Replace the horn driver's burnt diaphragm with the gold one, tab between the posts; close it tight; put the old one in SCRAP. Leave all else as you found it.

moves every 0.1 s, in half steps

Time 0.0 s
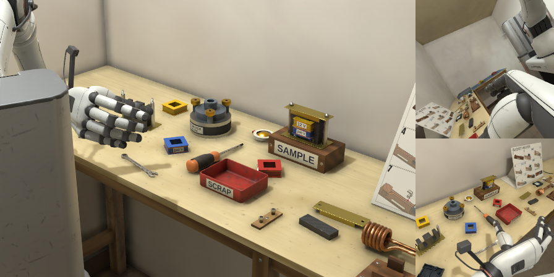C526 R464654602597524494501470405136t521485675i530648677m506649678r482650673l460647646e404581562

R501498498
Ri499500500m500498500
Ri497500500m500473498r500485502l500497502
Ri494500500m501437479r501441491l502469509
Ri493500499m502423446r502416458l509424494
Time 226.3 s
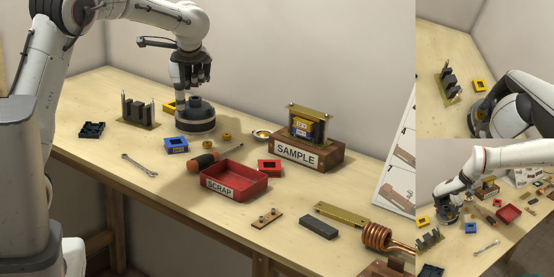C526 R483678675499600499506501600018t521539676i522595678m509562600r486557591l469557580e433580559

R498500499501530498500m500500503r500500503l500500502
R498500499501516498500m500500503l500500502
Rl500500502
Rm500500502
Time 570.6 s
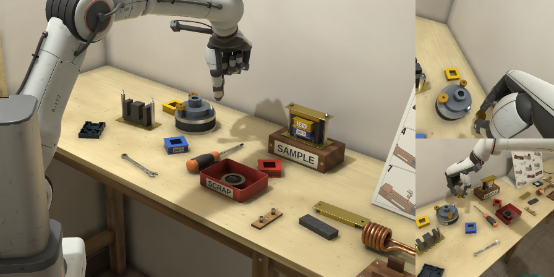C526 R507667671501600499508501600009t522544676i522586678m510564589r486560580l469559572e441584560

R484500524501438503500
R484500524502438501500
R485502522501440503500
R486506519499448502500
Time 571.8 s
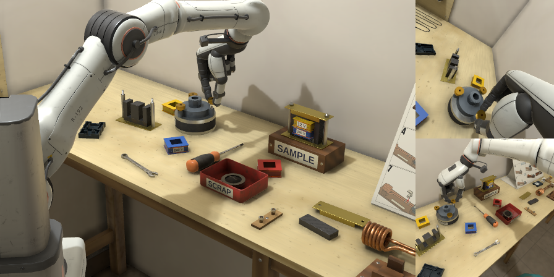C526 R503675678500600500452499588010t522544676i522586678m510564589r485561579l469560572e455601574

hold
hold
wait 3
R496496499
hold
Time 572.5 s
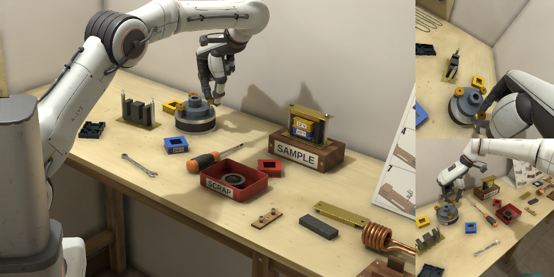C526 R503675678499600500452500588010t522544676i522586678m510564589r485561579l469560572e455601575

hold
hold
R499500497
R499502497
R497504497
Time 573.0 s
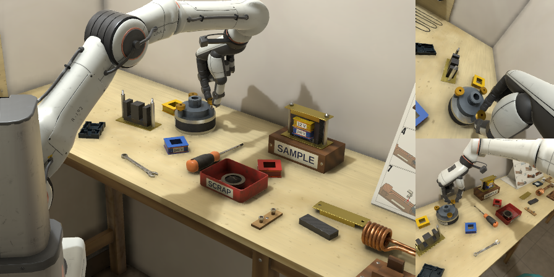C526 R503675678500600500452500588010t522544676i522586678m510564589r485561579l469560572e455601575

R496504499
hold
R497500501
R500498500
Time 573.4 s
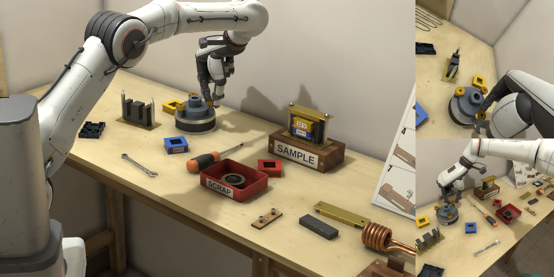C526 R503676679499600500452500588010t522544676i522586678m510564589r485561579l469560572e455601575

R501500496
R502498494
R498498493
R495498494
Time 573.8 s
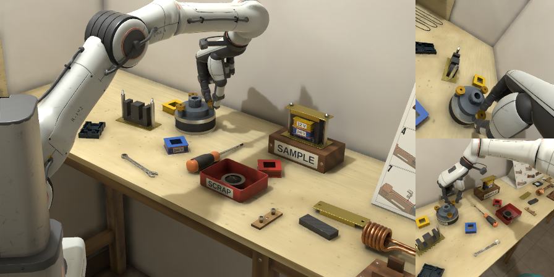C526 R503677678499600500452500588009t522544676i522586678m510564589r485561579l469560572e455601575

R495498496
R496500499
R500500500
hold
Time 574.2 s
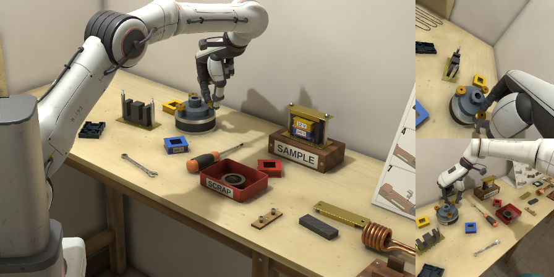C526 R503677678499600500452500588009t522544676i522586678m510564589r485561579l469560572e455601575

R499498497
R499498497
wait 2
R499498497501516498500t502510498i501489497
R499500497500534500500t502511497i501488496
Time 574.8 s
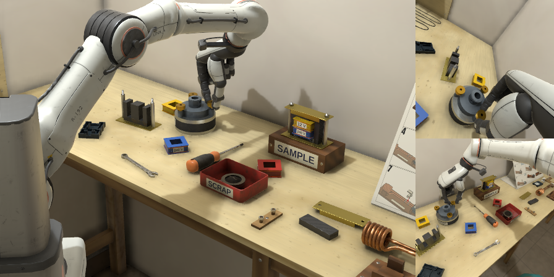C526 R503677678500600500456500590009t522544676i522586678m510564589r485561579l469560572e454600574

R499500496500552500500t502512497
R501500498500568500500
R499498497501570498500
R497498495501562498500
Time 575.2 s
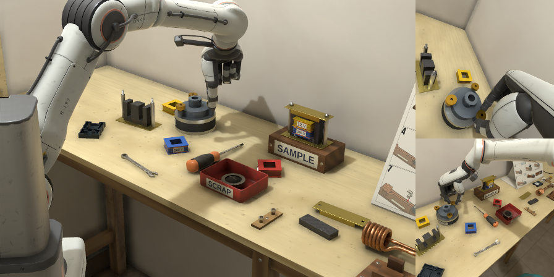C526 R503678678499600499500501600009t522545676i522586678m510564589r485561579l469560572e445589567

R499498496501556498500
R499500497501552498500
R499498497501548496500
R497498497499544497500
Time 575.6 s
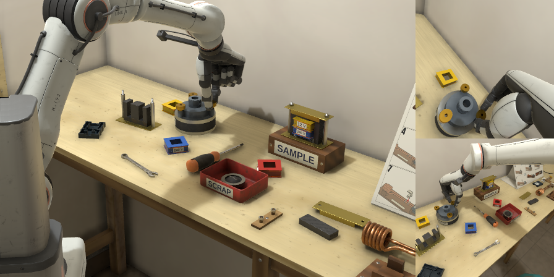C526 R503678678499600500539500592009t523545676i522586678m510564589r485561579l469560572e438584564

R497498497499544497500
R499500497499544497500
R496500499499546497500
R497500497498546499500
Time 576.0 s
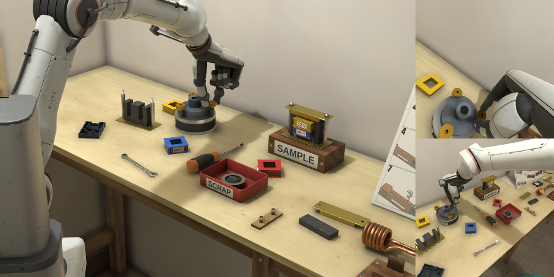C526 R503678678499600501568500573009t522545676i522586678m510564589r485561579l469560572e434583564

R497500497498546499500
R499500497498550499500
R499500497498550499500
R496500499499542497500
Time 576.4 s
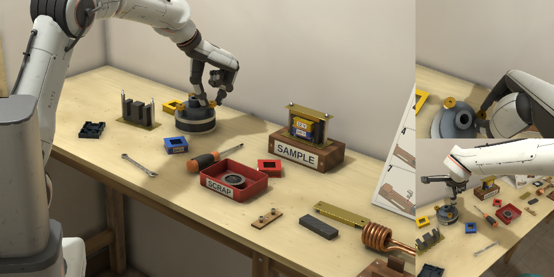C526 R503677678499600501590500544009t522545676i522586678m510564589r485561579l469560572e432585568

R499498497499528497500
R499500497498514499500
hold
hold
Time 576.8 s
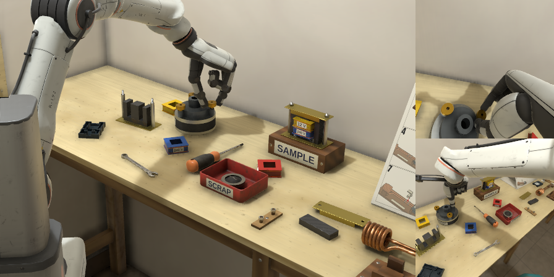C526 R503677678500600501595500531009t522545676i522586678m510564589r485561579l469560572e431586571

R498500499498492499500t501507498i501492498
R498498499498482499500t500502500i500498500
R499498497500462500500t500499500i500501500
R499498497500442500500t500498500i500501500
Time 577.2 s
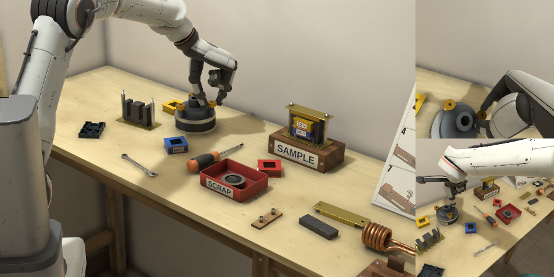C526 R503677678500600499589500546010t522544676i522588679m510564589r485561579l469560572e432585569

R499496497502442501500t500498500i500501500
R501494498502448501500t500497500i500501499
R501494496502452501500t500496500i500505499m500500503r500499502l500499502
R501496498502456501500i500505499m500495506r501495505l501496504
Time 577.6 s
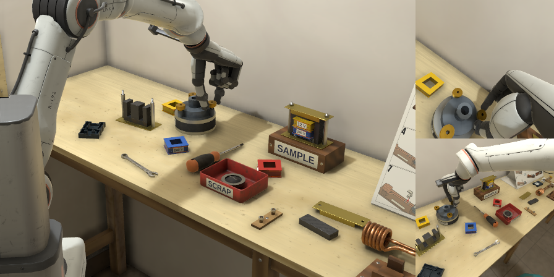C526 R503677678500600499563501578015t522541676i522590678m510564589r485561580l469559572e434583564

R501496498502456501500t499498500m499499508r500499507l500498506
R501496498502456501500m500497507r500499505l502497505
R501496496504454501500m499501509r500499503l501499507
R501498498502452501500r500501505l501499506
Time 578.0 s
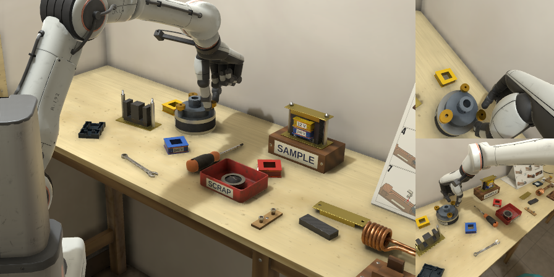C526 R503677678501600499533501594017t521539676i522595678m509560599r486558587l470555579e438585564

R500496500501452503500m500502505r500501505l500501504
R499496497501446503500m500501503r500501504l501500502
R499498497502440501500l501500501
R499498497501438503500r500499502
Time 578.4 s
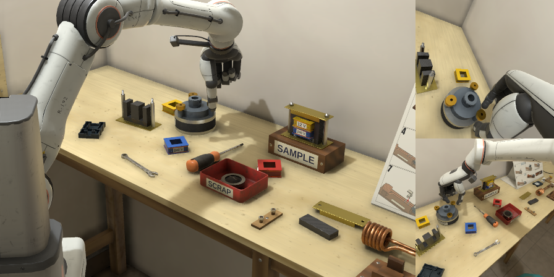C526 R503677678501600500493500600018t521539676i522595678m509562604r486559592l470555584e445589567

R499498497499436502500m500500501
R501500498499446502500r500499501
R498502499499462502500r500499501
R499500497499480502500
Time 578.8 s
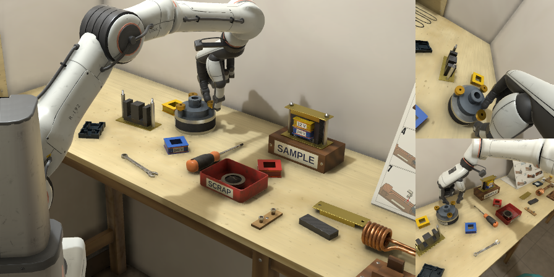C526 R503678678501600500455500589018t521539676i522595678m509562605r486557593l470556584e453599574

hold
R499498496499498502500
hold
hold
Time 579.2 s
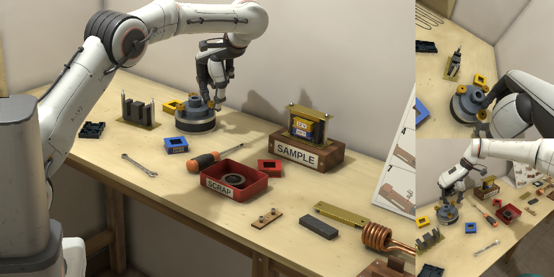C526 R503678678500600500452500588018t521539676i522595678m509562605r486557594l470556584e455601575

R498494499500502500500i499501500
Rt500504500i499497500
hold
R497498497502502501500t500504500
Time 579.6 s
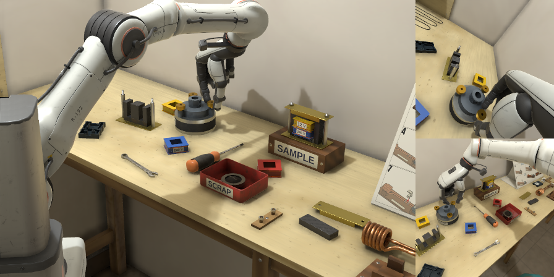C526 R503678678500600500452500588015t521542676i521594678m509562605r486557594l470556584e455601575

Rt500504500i500496500
R499496497500504500500
R499498497500518500500t500503500i501496500
R499498497500534500500t500498500i501496500
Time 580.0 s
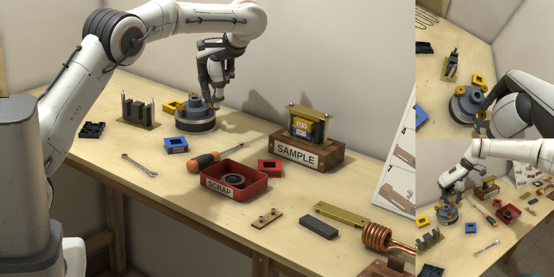C526 R503678678499600500458500591010t521545677i522590678m509562605r486557594l470556584e453599573

R499496497500552500500t500498500i500496500
R499496497501566498500t500503499i499499499
R499494497501568498500t500508498i500495498m500500497r500500497l500500498
R499496497501560498500t501513497i501490497m500499495r500500496l501500496
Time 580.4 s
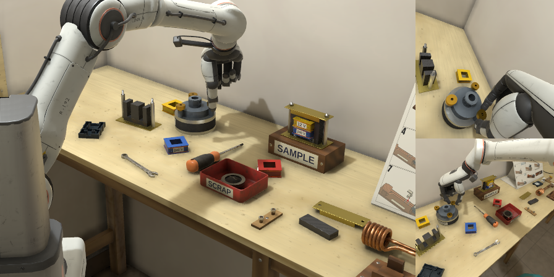C526 R503678678499600499502501600009t521545676i522589678m509562605r486557593l470556584e444589567

R499496497501556498500t502512497i502489497m500500495r500500496
R498496499501552498500m500500495r500500496l501501496
R498496499501546498500m500500495r500500496l501501496
R496496499501544498500r500500496
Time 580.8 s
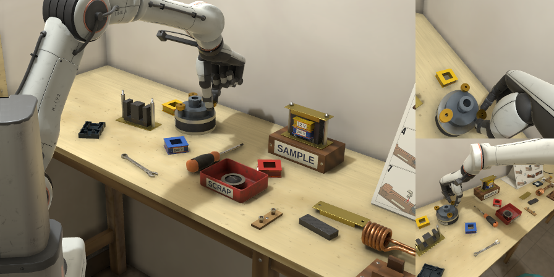C526 R503678678498600500540501592008t520546676i523587677m509562598r486557588l470556579e438584564

R496496499501544498500m500500496r500501496l500501497
R498496499499544497500m500500496r500501496l500501497
R498496499499544497500
R498496499499544497500t504511497m500500496r499501497l500501497
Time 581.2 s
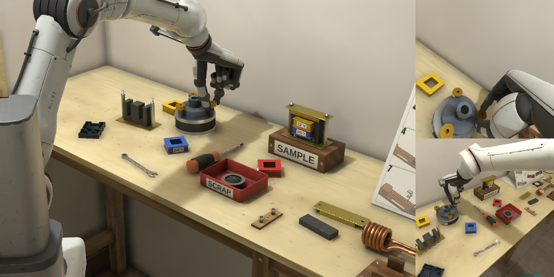C526 R503678678499600500568501573007t520546676i523587677m509562593r487558583l470558575e434583564

R496496499499546497500
R498496499498552499500m500501497r499502498
R498496499498550499500i501490497m500502498r500502498l500501499
R497496501499542497500
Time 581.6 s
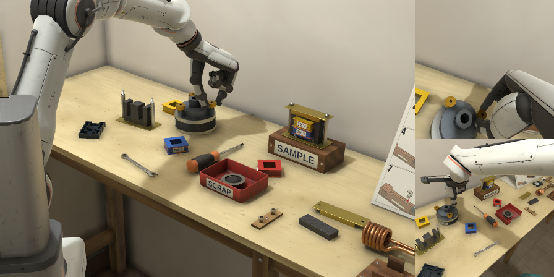C526 R503678678499600501590501544008t521546676i522588677m510563590r486559581l469559573e432585568

R497496501499528497500r500502499
R500496500499514497500
R500496500
hold
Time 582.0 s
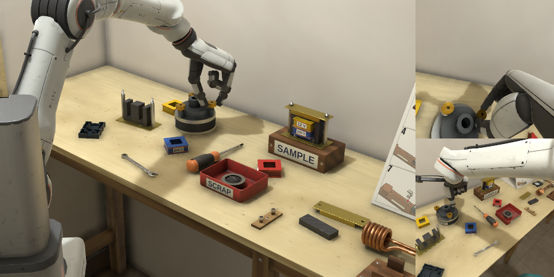C526 R503678678500600500595500532009t521546676i522587677m510564589r486561580l469559572e431586571

R498496499500500500500
R498496499500498500500t503507498i501494498
R500496500500490500500t500502500i500498500
R500496500500478500500t500499500i500501500
